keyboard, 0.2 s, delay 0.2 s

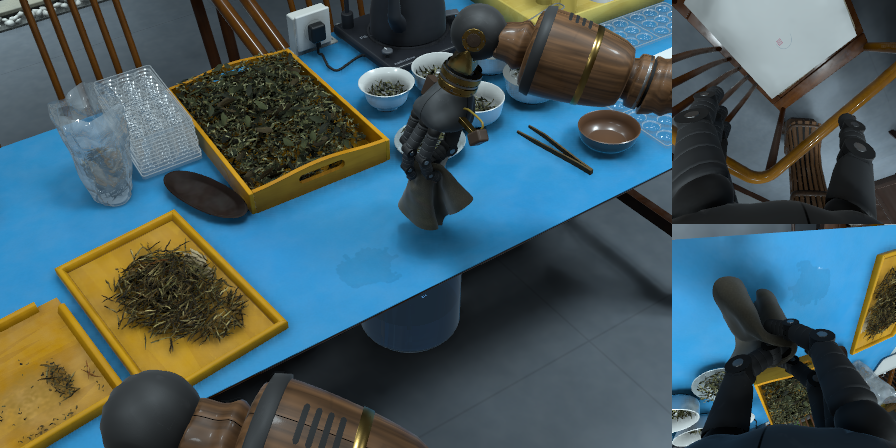R 77 769 1002, -34 94 -6, -82 -33 -48, 0, tips 0 -1 142, 23 -11 139, 0 16 150, -23 -11 140. L -173 733 360, 0 100 0, 25 0 97, 126, tips 0 76 145, 23 -74 147, 0 -74 147, -23 -74 147. Camera 908, -5 66 75, 100 7 0

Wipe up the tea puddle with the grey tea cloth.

esc
